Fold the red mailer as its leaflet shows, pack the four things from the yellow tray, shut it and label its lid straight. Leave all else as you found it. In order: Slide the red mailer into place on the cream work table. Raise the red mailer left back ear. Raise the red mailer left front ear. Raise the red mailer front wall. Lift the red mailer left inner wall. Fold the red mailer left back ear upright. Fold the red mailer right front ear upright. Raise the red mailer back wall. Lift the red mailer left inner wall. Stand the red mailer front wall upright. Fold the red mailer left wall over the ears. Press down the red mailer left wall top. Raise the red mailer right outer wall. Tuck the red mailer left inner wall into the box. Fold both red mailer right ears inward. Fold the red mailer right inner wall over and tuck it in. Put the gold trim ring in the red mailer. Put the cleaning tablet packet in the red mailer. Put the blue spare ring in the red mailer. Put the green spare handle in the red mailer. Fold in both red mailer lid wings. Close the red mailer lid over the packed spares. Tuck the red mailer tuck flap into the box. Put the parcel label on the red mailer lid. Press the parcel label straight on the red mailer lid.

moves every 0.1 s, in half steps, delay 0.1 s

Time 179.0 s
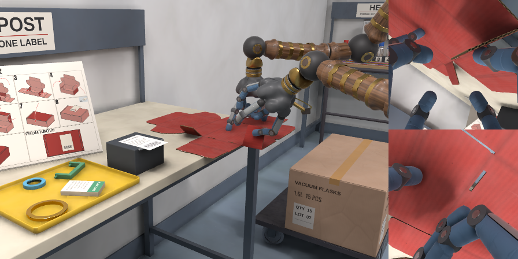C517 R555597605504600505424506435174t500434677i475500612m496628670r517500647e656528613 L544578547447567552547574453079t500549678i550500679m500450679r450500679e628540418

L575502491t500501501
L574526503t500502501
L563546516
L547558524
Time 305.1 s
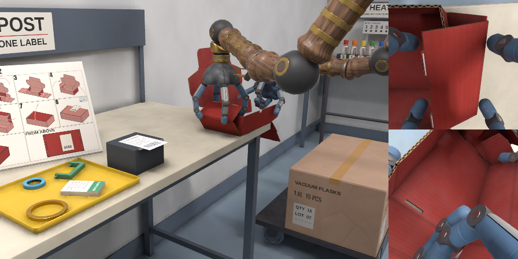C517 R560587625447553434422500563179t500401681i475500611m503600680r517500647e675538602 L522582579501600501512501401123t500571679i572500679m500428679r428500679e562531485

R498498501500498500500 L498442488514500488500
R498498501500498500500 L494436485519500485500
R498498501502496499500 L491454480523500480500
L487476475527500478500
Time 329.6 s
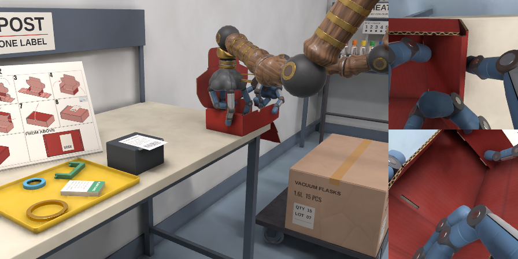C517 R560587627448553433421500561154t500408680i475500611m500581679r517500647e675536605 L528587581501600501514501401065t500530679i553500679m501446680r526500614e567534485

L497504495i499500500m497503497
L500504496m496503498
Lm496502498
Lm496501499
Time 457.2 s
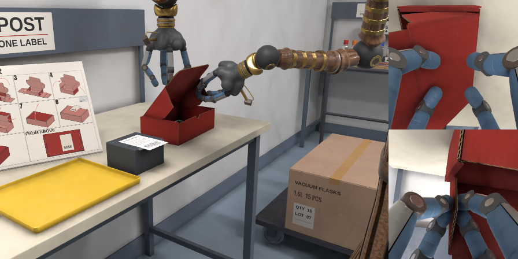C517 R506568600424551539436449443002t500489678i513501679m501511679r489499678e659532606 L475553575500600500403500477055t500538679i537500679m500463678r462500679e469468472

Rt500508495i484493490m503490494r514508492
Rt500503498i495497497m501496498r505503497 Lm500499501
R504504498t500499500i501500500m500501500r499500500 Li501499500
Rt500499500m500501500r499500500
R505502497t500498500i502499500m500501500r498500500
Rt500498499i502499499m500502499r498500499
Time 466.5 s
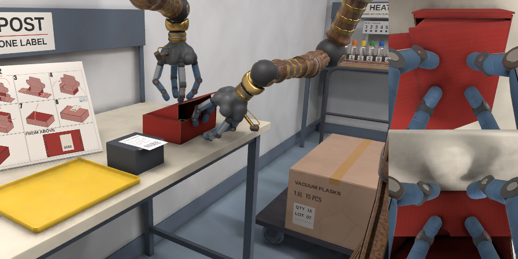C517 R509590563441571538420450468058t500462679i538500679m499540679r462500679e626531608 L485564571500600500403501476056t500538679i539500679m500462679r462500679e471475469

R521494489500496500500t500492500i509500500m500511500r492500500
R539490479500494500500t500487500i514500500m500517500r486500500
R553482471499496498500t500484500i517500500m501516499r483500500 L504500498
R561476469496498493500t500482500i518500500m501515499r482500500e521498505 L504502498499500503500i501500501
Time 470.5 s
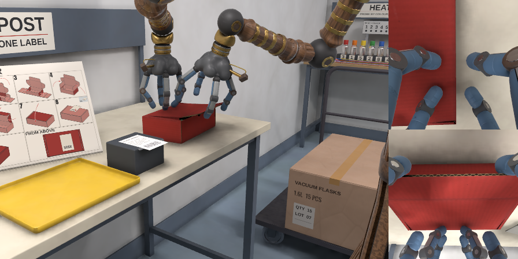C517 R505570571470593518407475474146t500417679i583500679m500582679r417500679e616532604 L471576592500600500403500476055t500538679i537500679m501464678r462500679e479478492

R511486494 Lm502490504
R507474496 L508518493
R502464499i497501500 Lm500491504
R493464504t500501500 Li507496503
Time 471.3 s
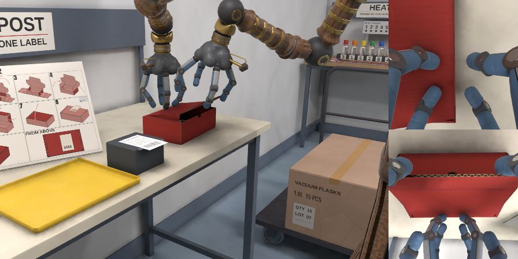C517 R505561571469593518407475474145t500418679i583499679m500582679r417500679e612530605 L471575591501600500403501477056t500538679i538499679m501462679r462500679e479478491

hold
Li508497503m499491504
Lm498491504
Ri497503500
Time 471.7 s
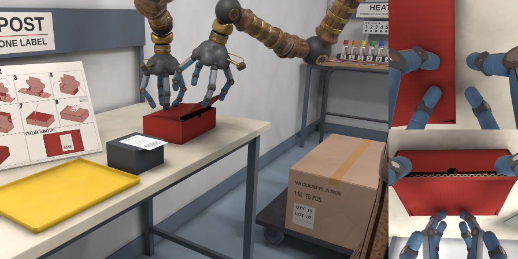C517 R503561572469593518407475474146t500417679i583499679m500582679r417500679e611529606 L471576591501600500403501477056t500538679i538499679m501462679r462500679e479478491

R501502502
R510504497
R520508491 Li508498503m497490504
R528508485e520506498
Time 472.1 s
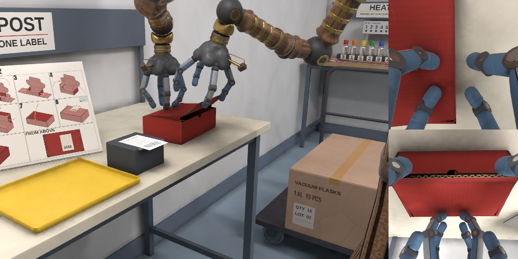C517 R504562571469593519407474474144t500418679i582501679m500582679r417500679e612530605 L471576591501600500403501477056t500538679i538499679m501462679r462500679e479478491

R532502483i498502500
R528490485t500499500
R523480488i501499500 Li507499503m497491504
R512466493i502498500
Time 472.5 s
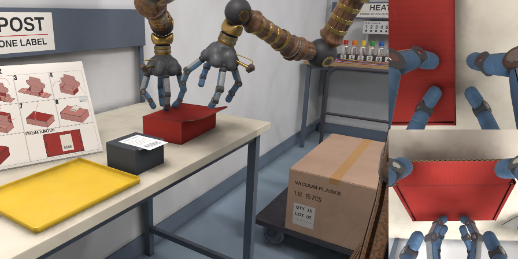C517 R510561568469593519407474474144t500418679i581502679m500582679r417500679e616531605 L471577591501600500403500477057t500538679i539499679m501462679r462500679e479478491

R502458499 Li506500503
R497472499 Lm496491503
Li506500502
R502500499
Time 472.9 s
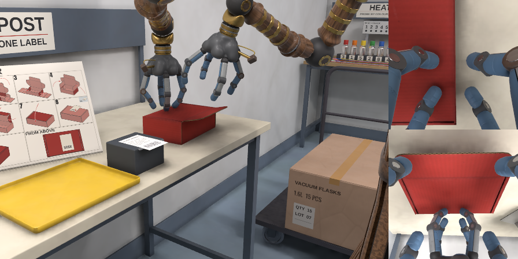C517 R511554568469593518407474474145t500418679i582501679m500582679r417500679e614530605 L471576591501600500403500477056t500538679i539499680m501462680r462500679e479478491

hold
R498502501 Li506501502
R486514508 Lm496491502
R474526514500498500500
R471530518 Li505501502
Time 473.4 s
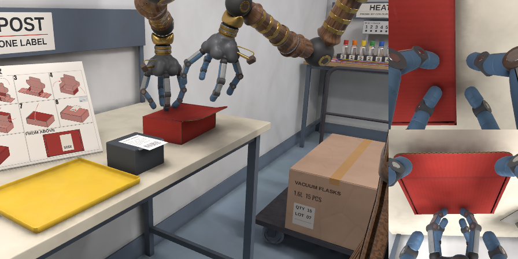C517 R509556568469593519407474474145t500418679i582500679m500582679r417500679e613530605 L471577591500600500403500477056t500538679i538499679m500462679r462500679e479478491

R475528516500498500500
R480526513
R484526509 Lm497493503
R493526504 Li505502502
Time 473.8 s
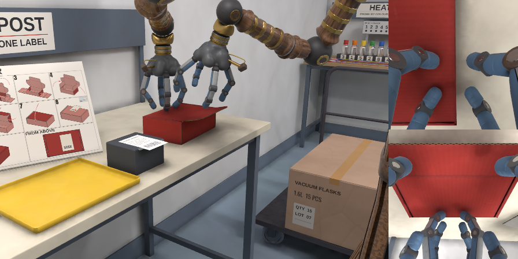C517 R504562572470594518407475473145t500418679i582500679m500582679r417500679e612530606 L471577591500600499403500476057t500538679i538499679m499461679r462500679e479478491

R500526500
R505528497 Li505502501m498494502
R511528494e516506500
R511526494503498505500 Li504501501m498495502
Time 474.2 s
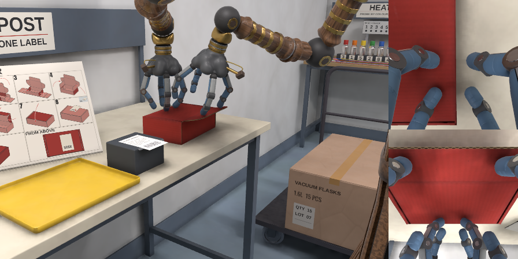C517 R503569572469593518407475473145t500418679i582500679m500582679r417500679e614531604 L472577591501600499403500476057t500538679i539500679m499461679r462500679e479478491

R509524495505498509500t500499500
R509524495506500511500i501499500 Lm499495503
R505524497506500511500i501498500
R501524497506500511500t500498500 Li503501502m499496503
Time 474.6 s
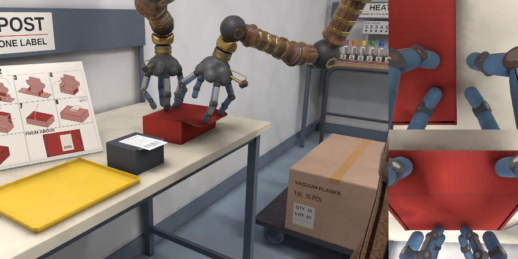C517 R504574572464591521409471471144t500418679i582501679m500582679r417500679e620533604 L472577591501600500403501476057t500538679i539500679m499461679r462500679e479478491

R497524499507500512500
R495524503508500514500
R493522504508500514500i503498501 Li502500502
R491522505509502513500 Lm500496502
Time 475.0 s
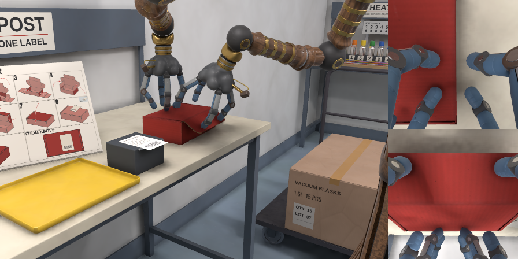C517 R504578572457587524412464470146t500417679i581501678m500582679r417500679e624534604 L472576591501600500403501476057t500538679i539501679m499462679r462500679e479478491

R489522506509502513500
R488520507508500511500t500501500i502498501 Li502499501
R489516508507500510500
R489516508 Lm501496502
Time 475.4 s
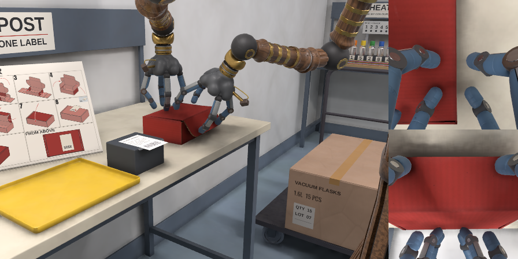C517 R502580572450582527415459468146t500416678i584499679m500582679r417500679e627534604 L472576591501600500403501476057t500538679i538501679m499462679r462500679e479478491

Ri499501501
hold
Rt500502501i497502501 Lm502496502
Ri495502501 L500500500500500500500i502498501
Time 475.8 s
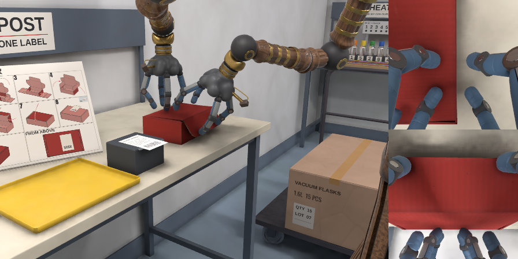C517 R502581572451582528414460468146t500416678i587498679m500582679r417500679e626534604 L472576591501600500403501476057t500538679i538501679m499462679r462500679e479478491

Lm502497502
Ri495501500 Li500499500
Lm502498501
Li499500500
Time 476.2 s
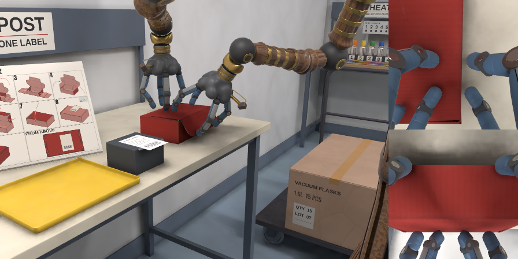C517 R501582573450581529415459468145t500417679i583500679m500582679r417500679e627534604 L471576592502600499403501476057t500538679i540500680m500461680r462500679e479478491

L503496496500500500500i498500499m502498500
Ri497501500
Lm500500499
Lm499502499
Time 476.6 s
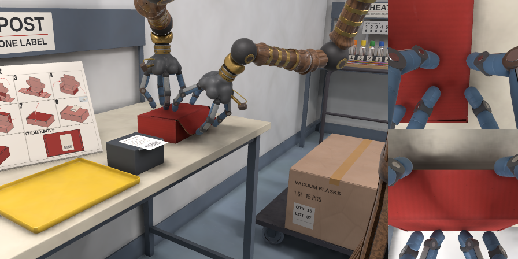C517 R501582573448580529415458467145t500418679i582500679m500582679r417500679e627534604 L471576592502600499403501476058t500538679i538499679m501460680r462500679e479478491

Ri501500500
R504498498t500499500 Lt500502500i502501500m499500500r498500500
R512488493496502493500 Lt500507500i508501500m499494500r493500500
R524476485491502484500 L502500499t500513500i513500500m499488500r487500500
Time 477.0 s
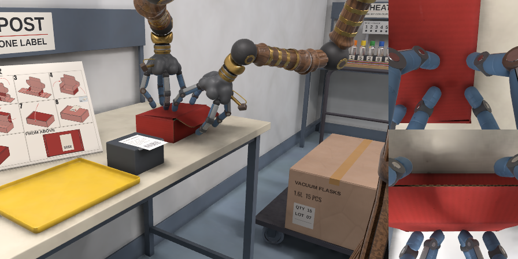C517 R501582574448580529416457467145t500418679i582500679m500582679r417500679e628534604 L471576592502600499403501476057t500538679i538500679m501461679r462500679e479478491

R533470477490500482500 Lt500516500i517500500m500484500r484500500
R538470477492500486500 Lt500517500i518500500m500480500r482500500
R537464480493500488500 Lt500514500i519500500m500478499r485500500
R533458482492500486500 Lt500509500i516500500m500480499
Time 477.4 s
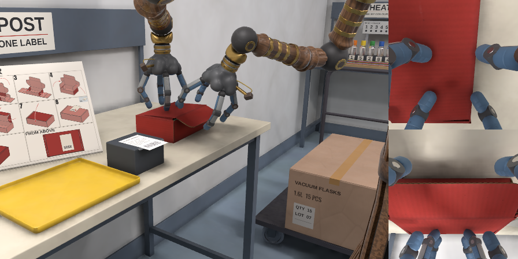C517 R507577569457587524411465470145t500417679i582500679m500582679r417500679e627534603 L471576592502600499403501476089t500556679i554500679m500447679r445500679e479478491

R523468488494500489500 L504498495501500502500i512500500m500485499
L505496493502500504500i508500500m500499500
L498486496m500505501r499500500
L487474505i499500500m500507501
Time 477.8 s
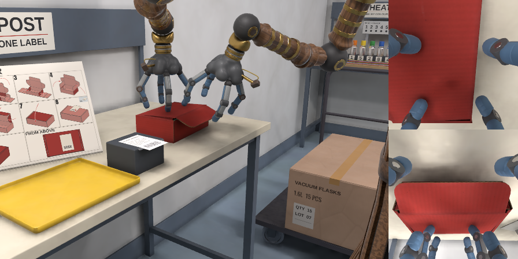C517 R512571567463591521409469471145t500417679i582500679m500582679r417500679e626534602 L472575591501600500403500476117t500565679i570500679m500428678r436500679e478478490

L462474518499500498500i495500500
L440484532496498497500i494500500
L435496535495498496500m500501500
L438504533i497500500m500501500
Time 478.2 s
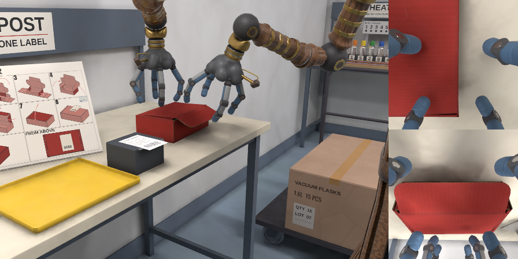C517 R512571567463591521409470471145t500417679i582500679m500582679r417500679e625535602 L464571595502600499403501476111t500565679i567500679m500434679r436500679e480475496

L447516529499498498500
R503498496 L474546514
L497568499501500502500
L503548494
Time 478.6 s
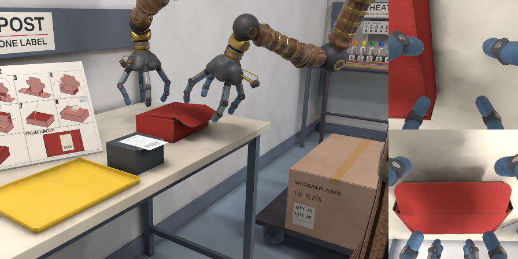C517 R512571567463591521409470472145t500417679i582500679m500582679r417500679e625535602 L453576601505600497403504475110t500565679i565500679m500435679r436500679e489476511

hold
L502534495i500499502
hold
Li501499503m502500502
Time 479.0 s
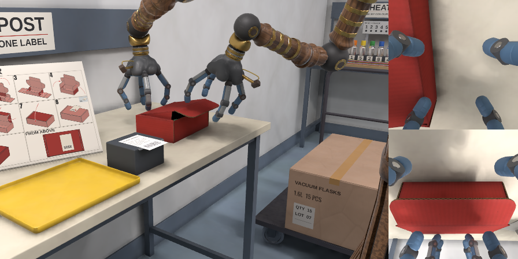C517 R513571567463591521409469472145t500417679i582500679m500582679r417500679e625534602 L453578601507600496403506475109t500565679i564501677m499435677r436500679e492477515

Li501499503
Lm502499503
Li501499504
R499498498 Li502499503
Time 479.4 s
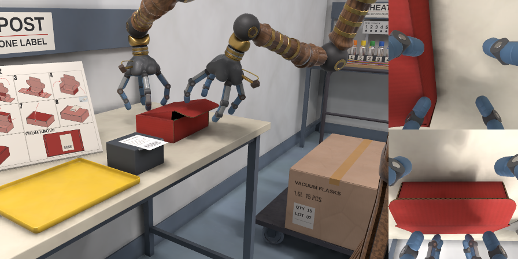C517 R512571567463591521409469471145t500417679i582500679m500582679r417500679e625534602 L453578601508600495403507475109t500565679i564501678m499436678r436500679e493476516

Lm503499503
Li502498503
L503534494
L503534494i502498503m503498502
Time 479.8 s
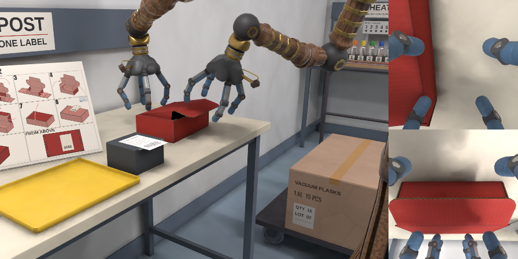C517 R512571567463591521409469471145t500417679i582500679m500582679r417500679e625535602 L453578601508600496403507475109t500565679i564501679m499436679r436500679e493476516

L503528494e487510480
L503518496i503498502
L503510496
L503502496i503498501m503497501
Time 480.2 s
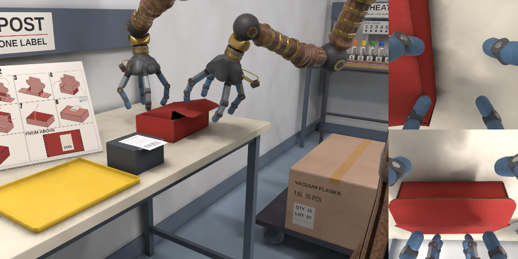C517 R512571567463591521409469472145t500417679i582500679m500582679r417500679e625535602 L453578602507600495403506475109t500565679i564501680m500436680r436500679e492475515

L504494495
L504486495i502498500
L496480500i500500499m500499499
L485480506503500505500i499501498m498501499
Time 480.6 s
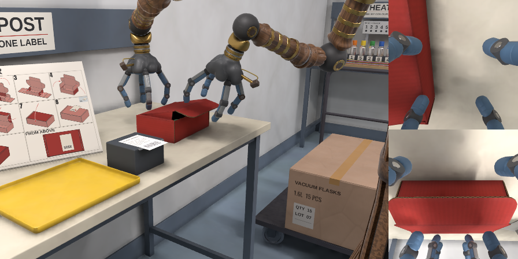C517 R512571567463591521409469471145t500417679i582500679m500582679r417500679e625535602 L453576602504600497403504475111t500565679i567498681m503434681r436500679e488475511

R502500499 L480494509503500505500m498501499
L481510508503500505500i499501499m498501499
L489522506
L497524499
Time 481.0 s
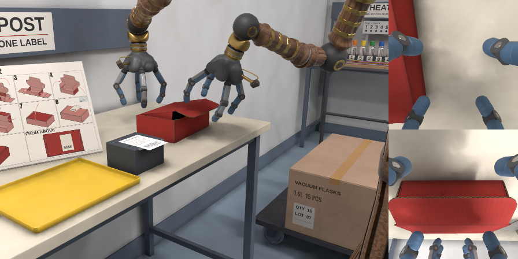C517 R512571567463591521409469472145t500417679i582500679m500582679r417500679e625535602 L449576604501600499403501475110t500565679i565500679m500435679r436500679e490474514

L503524496
L501522497
L503516496
L504506495
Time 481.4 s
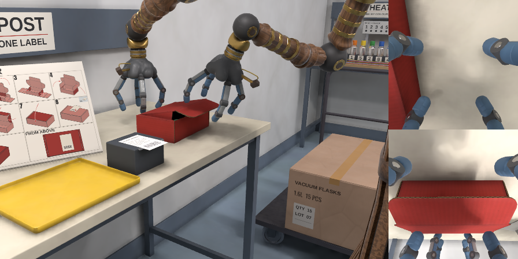C517 R512571567463591521409469471145t500417679i582500679m500582679r417500679e625535602 L448582605501600499403501475110t500565679i565500679m500435679r436500679e495476518

hold
hold
hold
hold
hold
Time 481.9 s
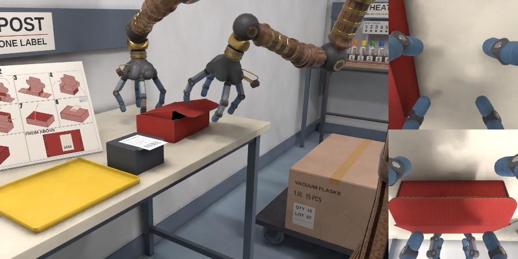C517 R512571567463591521409469472145t500417679i582500679m500582679r417500679e625535602 L448582604501600499403501475110t500565679i565500679m500435679r436500679e495477518

L506496494
L508496493
L505496493
hold
hold
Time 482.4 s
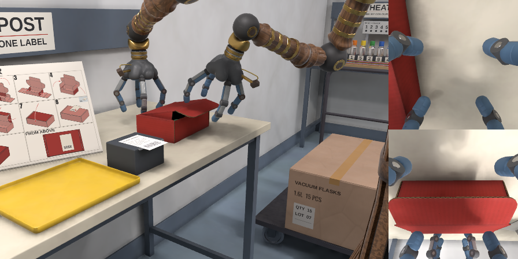C517 R512571567463591521409469472145t500417679i582500679m500582679r417500679e625535602 L448582604501600499403500475110t500565679i565500679m500435679r436500679e494477517

R477512512501500497500 L509498495499500498500
R454522525500500496500 L514498492498500496500
R453520523497500495500 L513500491498502496500
R464514517497500495500 L510500490498502496500
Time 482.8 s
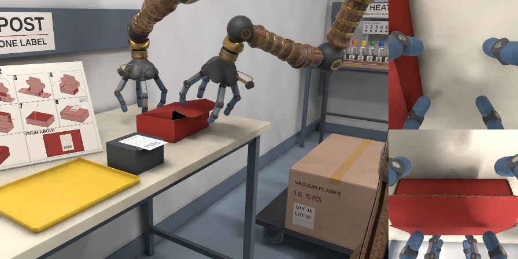C517 R507573570465591521409471472145t500417679i582500679m500582679r417500679e621534602 L450582604502600498403502475110t500565679i565500679m500435679r436500679e495477517

R474506514494500489500 L510498493
R480498513491500484500
R484494509493500488500
R487494505498500496500
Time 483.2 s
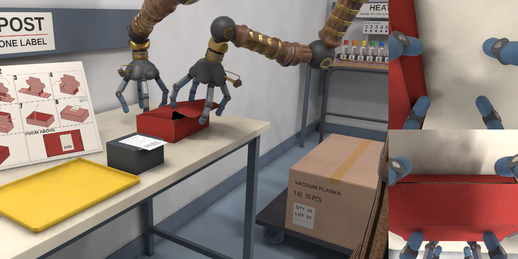C517 R501575573473595517406478473146t500417679i582500679m500583679r417500679e613532602 L451583603504600497403503476110t500565679i565500679m500435679r436500679e494477517

R491490505503500505500
R493490504505500509500
R491490505505500509500
R486490508505500509500t500502500
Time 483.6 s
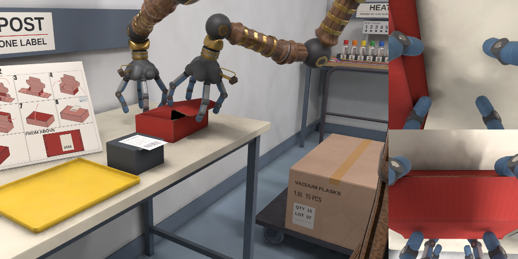C517 R498574575472595517406478473147t500416679i582500679m500583679r417500679e611531603 L451583603504600497403503476108t500565679i565500679m499436679r436500679e494477517

R481490511 Lm502498500
R477490512502500504500
R474490514500500500500t500503500 Lm503496500
R472492515498498496500t500504500
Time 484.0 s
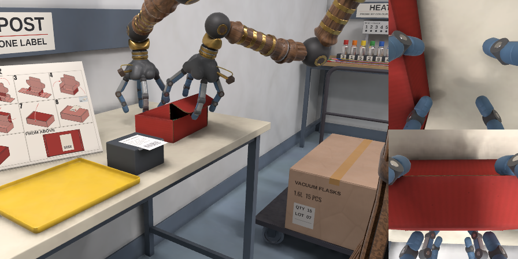C517 R495572577469593519407475473148t500415679i583500679m500583679r417500679e609530604 L451582603504600497403503475107t500565679i564501679m498438679r436500679e495477517

R468498517496498493500 L506498494i501498500m504495501
R468502520493498490500t500505500e453470519 Lm504494501
R468506520491498487500r500500499 Lm505494501
R469508519491498487500r502499500 Lm505493501
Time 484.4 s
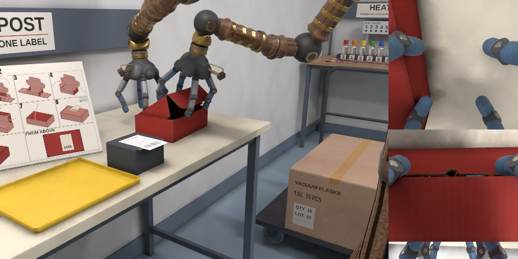C517 R489571581474595516406479474148t500416678i583500679m499583679r416501679e602525607 L451582603504600497403503475107t500565679i564501679m498438679r436500679e494477517

R481506511495498491500t500505501m501499500r502499500
Rr503498500 Li502498500m505493500
Lm505493500
Lm505493500
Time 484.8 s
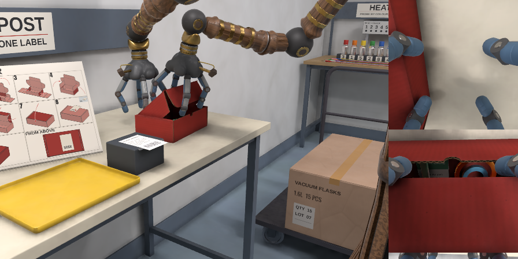C517 R484572583480597513405484474146t500418679i583500679m500583679r416501678e596522608 L450582603504600497403503475108t500565679i565500679m499437679r436500679e494477517

R501502497m501499500 Li501500500
Rr502499501
Rt500502500m501499500 Li500501500m504494500
R502504499498498496500
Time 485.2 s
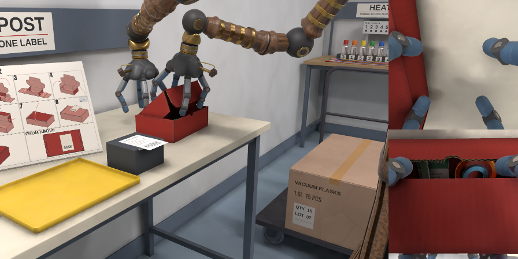C517 R484572583480597513405484474145t500418679i583500679m500583679r417500678e596522608 L451582603504600497403503475110t500565679i566499679m501435679r436500679e494477517

R498510501494498494500 Li499501500
R495518503493498492500
R496522500494498489500t500502500m501498501
R499522498493498488500r505498501 Lm503494500
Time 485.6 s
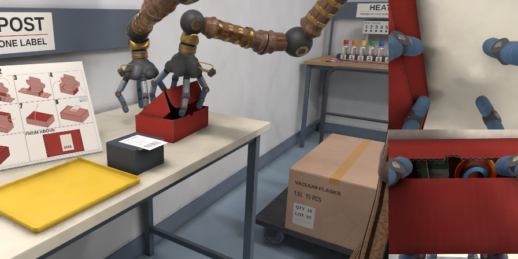C517 R484573584482598511405485474147t500418679i583500679m499584678r415501679e594521608 L451582603504600497403503475110t500565679i565500679m501435679r436500679e494477517

R504522498493498488500t500502500
R505524497493498488500m503494501r508496501
R504524495492498486500t500503500i496500500m503493501r508496501
R505526497491498484500t500506500i491500500m503488501r512496501
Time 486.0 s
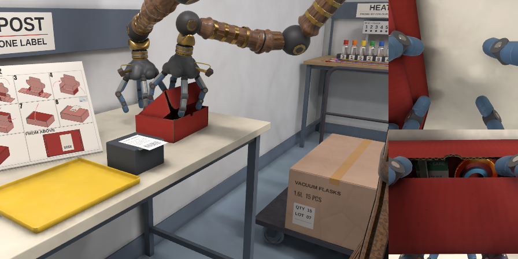C517 R483575584486599509404488475151t500417679i582500679m497588678r412503678e592520608 L451582603504600497403503475110t500565679i565500679m500435679r436500679e494477517

R507526496
Rr513496502
hold
hold
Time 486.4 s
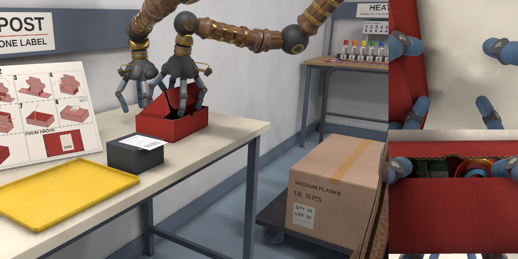C517 R483575584487599508404490475151t500418679i577500679m496589678r410504678e591519608 L451582603504600497403503475110t500565679i565500679m500435679r436500679e495477518

R504512495500496500500
R503498494506494511500
R505490493505490518500
R509482491500486521500t500506500i497500500m501491500r508500500e544516510 Lm501496500
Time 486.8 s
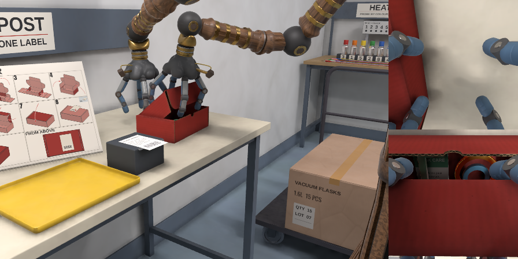C517 R482575584481597511405485472142t500420679i574500679m498581679r419501679e593521608 L451583603504600497403503475112t500565679i565500679m503433679r436500679e495477517

R509478491488486520500t500504500i499500500m501496500r502500500 Lm500498500
R508478493478486519500t500502500i501500500m501500500 Lm500498500
R508480498475488516500t500494501i510500500m501507500r494499500 Lm500499500
R505484502474492514500t500493501 Lm500499500
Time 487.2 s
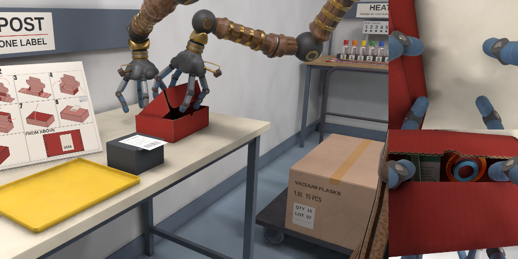C517 R484570582466594499412468466135t500422679i574500679m500577679r423501679e605526609 L451582603504600497403503475112t500565679i565500679m501433679r436500679e494477517

R504490503481496508500t500494500
hold
Lm501500500
R501498497500500500500
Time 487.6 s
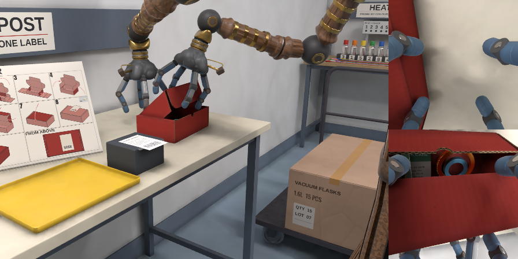C517 R484568582462592489414460467148t500415679i583500679m500582679r418500679e611528608 L451582603504600497403503475112t500565679i565500679m500433679r436500679e494477517

Rt500501500 Lm500501500
hold
Rt500502500
Rt500502500 Lm501501501
